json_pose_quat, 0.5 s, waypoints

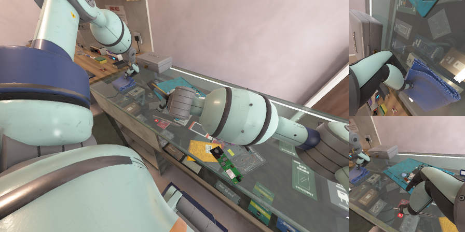R 373 313 98, -10 63 -77, 99 15 -1, 26, tips 15 18 124, 15 75 125, 6 44 75, -10 40 66. L 492 723 47, -36 64 -68, -88 0 47, 0, tips 16 -36 126, 17 -53 126, 7 -45 63, -10 -43 56. Camera 111 48 415, 55 42 -72, 60 -80 -1
{"right": {"position": [0.373, 0.313, 0.098], "rotation": [0.261, -0.614, -0.712, -0.221], "gripper": 0.026, "thumb": [0.015, 0.018, 0.124], "index": [0.015, 0.075, 0.125], "middle": [0.006, 0.044, 0.075], "ring": [-0.010, 0.040, 0.066]}, "left": {"position": [0.492, 0.723, 0.047], "rotation": [0.074, -0.587, 0.703, 0.394], "gripper": 0.000, "thumb": [0.016, -0.036, 0.126], "index": [0.017, -0.053, 0.126], "middle": [0.007, -0.045, 0.063], "ring": [-0.010, -0.043, 0.056]}}

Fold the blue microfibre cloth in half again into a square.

{"right": {"position": [0.373, 0.314, 0.098], "thumb": [0.015, 0.019, 0.124], "middle": [0.006, 0.044, 0.074]}, "left": {"position": [0.501, 0.724, 0.029], "rotation": [0.039, -0.569, 0.706, 0.421], "thumb": [0.017, -0.060, 0.117], "index": [0.020, -0.033, 0.118], "middle": [0.007, -0.044, 0.063], "ring": [-0.010, -0.042, 0.056]}}
